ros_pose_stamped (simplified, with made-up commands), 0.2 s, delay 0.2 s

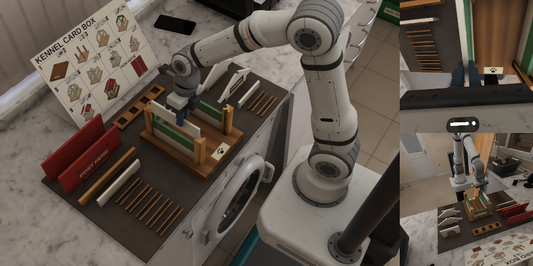R 493 88 196, 1 18 -98, -6 -98 -18, 8. Base. Camera 25 716 1213, 32 -49 -81, -84 -54 0
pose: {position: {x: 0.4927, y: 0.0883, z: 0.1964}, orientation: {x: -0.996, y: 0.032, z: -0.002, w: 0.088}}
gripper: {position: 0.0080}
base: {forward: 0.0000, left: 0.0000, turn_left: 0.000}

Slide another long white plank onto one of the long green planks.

pose: {position: {x: 0.4943, y: 0.0940, z: 0.1672}, orientation: {x: -0.999, y: 0.032, z: -0.002, w: 0.001}}
gripper: {position: 0.0000}
base: {forward: 0.0000, left: 0.0000, turn_left: 0.001}
